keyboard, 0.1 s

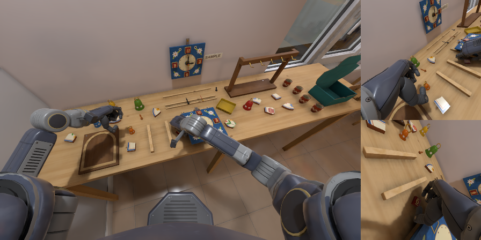R -4 623 365, 15 98 15, -71 0 70, 18, tips 17 24 106, 17 70 108, 6 44 74, -10 40 66, -22 39 59. L -270 497 329, 34 94 0, -16 6 -99, 20, tips 16 -23 106, 17 -71 107, 6 -44 74, -10 -41 66, -21 -39 59. Base. Head 0 55. Camera 1488, 0 82 57, 100 0 0

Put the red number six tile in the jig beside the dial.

R> f5 x1 L> x1
